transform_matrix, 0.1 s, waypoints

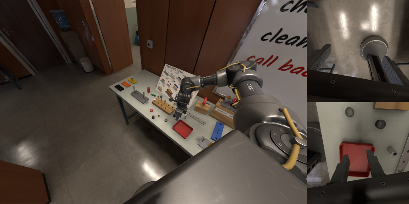R 440 -418 112, 0 0 -100, 56 -83 0, 37. L 466 430 470, 0 0 -100, 0 -100 0, 110. Base. Head -28 46. Camera 123 -38 748, 61 -33 -72, -47 -88 0
right matrix: 0.827 0.562 -0.001 0.440 0.562 -0.827 0.000 -0.418 -0.001 -0.001 -1.000 0.112; gripper: 0.037
left matrix: 1.000 0.001 -0.001 0.466 0.001 -1.000 0.000 0.430 -0.001 0.000 -1.000 0.470; gripper: 0.110
base: 0.000 0.000 0.000
head: -0.487 0.801

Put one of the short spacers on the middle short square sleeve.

right matrix: 0.824 0.566 -0.002 0.438 0.566 -0.824 0.002 -0.419 0.000 -0.002 -1.000 0.112
left matrix: 1.000 0.001 0.000 0.465 0.001 -1.000 0.000 0.430 0.000 0.000 -1.000 0.470
base: 0.027 0.001 0.091
head: -0.476 0.806
